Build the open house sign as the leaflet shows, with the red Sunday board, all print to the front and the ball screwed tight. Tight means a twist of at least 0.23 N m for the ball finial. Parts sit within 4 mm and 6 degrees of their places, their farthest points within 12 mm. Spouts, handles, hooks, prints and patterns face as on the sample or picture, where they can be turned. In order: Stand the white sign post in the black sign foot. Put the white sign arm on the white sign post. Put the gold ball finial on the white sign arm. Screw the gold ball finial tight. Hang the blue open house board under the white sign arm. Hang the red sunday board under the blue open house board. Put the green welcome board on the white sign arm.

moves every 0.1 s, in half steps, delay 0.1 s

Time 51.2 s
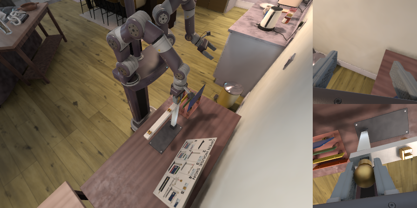C554 R527675380501600502431502428033e479574403 L604666482581550470461510409094e534573494

R498512501
R498506501
hold
hold
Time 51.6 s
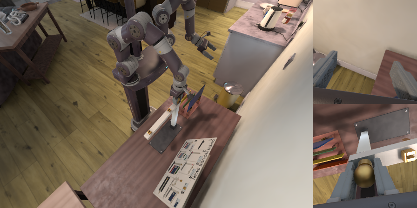C554 R527678380501600502431502428033e480574403 L604667482581550470461510409094e534573494

hold
hold
R497500500
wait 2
R497500500498550501500
R497500500500598503500
R497500500500614503500
R497500500500616503500
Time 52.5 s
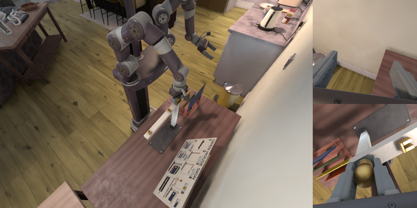C554 R527678380501600502409502458033e480574403 L604667482581550470461510409094e534573494

R497500500501616504500
R497500500501614504500
R497500500501614504500
R497500500501614504500
